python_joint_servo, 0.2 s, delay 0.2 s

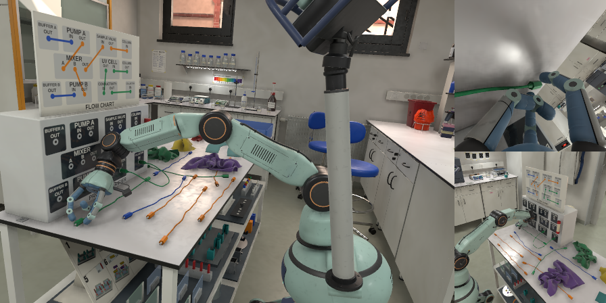R joints -10 48 54 44 69 -100, 614 286 8, -5 68 -73, -3 73 68, 38, tips 0 28 102, 23 13 147, -22 13 146. Torso joints 145. Base. Camera 10 928 455, 27 -93 -25, -95 -29 8
arm.servo_j([-0.181, 0.829, 0.942, 0.768, 1.201, -1.744])
arm.gripper.move(0.038)
arm.move_thumb(0.000, 0.028, 0.102)
arm.move_index(0.023, 0.013, 0.147)
arm.move_middle(-0.022, 0.013, 0.146)
torso.move(0.145)
base.move(0.000, 0.000, 0.000)

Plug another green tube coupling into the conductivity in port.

arm.servo_j([-0.181, 0.832, 0.944, 0.768, 1.197, -1.747])
arm.gripper.move(0.026)
arm.move_index(0.011, 0.007, 0.147)
arm.move_middle(-0.010, 0.006, 0.146)
